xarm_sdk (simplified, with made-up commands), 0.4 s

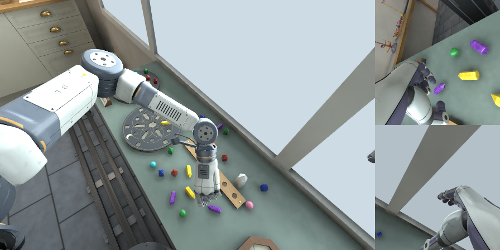R 641 -63 395, 0 0 -100, 100 0 0, 96, tips 15 -12 123, 21 106 124, 4 106 125, -13 107 122, -28 104 102. L 427 105 46, 18 -28 -94, 78 62 -3, 23, tips 17 -20 107, 16 -74 108, 6 -43 74, -10 -40 66, -21 -39 60. Camera 276 11 632, 35 49 -79, 81 -59 -1
right.set_servo_cartesian([640.8, -62.8, 395.4, -180.0, 0.0, 90.0])
right.set_gripper_position(850)
right.move_thumb(14.9, -12.0, 123.1)
right.move_index(21.1, 105.6, 124.2)
right.move_middle(3.9, 106.3, 125.3)
right.move_ring(-12.6, 106.7, 121.6)
right.move_little(-28.1, 104.4, 102.2)
left.set_servo_cartesian([427.4, 105.4, 45.9, -178.0, 19.6, 129.0])
left.set_gripper_position(206)
left.move_thumb(16.7, -20.3, 106.7)
left.move_index(16.4, -73.6, 107.7)
left.move_middle(6.3, -43.5, 74.2)
left.move_ring(-9.6, -40.3, 65.9)
left.move_little(-21.0, -39.0, 59.6)

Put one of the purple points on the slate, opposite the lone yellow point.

right.set_servo_cartesian([641.0, -62.8, 395.1, -180.0, 0.0, 90.0])
left.set_servo_cartesian([420.4, 51.5, 22.1, -178.1, 20.0, 125.9])
left.set_gripper_position(203)
left.move_thumb(16.5, -20.3, 106.4)
left.move_index(16.1, -73.5, 107.7)
left.move_middle(6.3, -43.5, 73.6)
left.move_ring(-9.6, -40.4, 66.0)
left.move_little(-21.2, -39.4, 59.2)
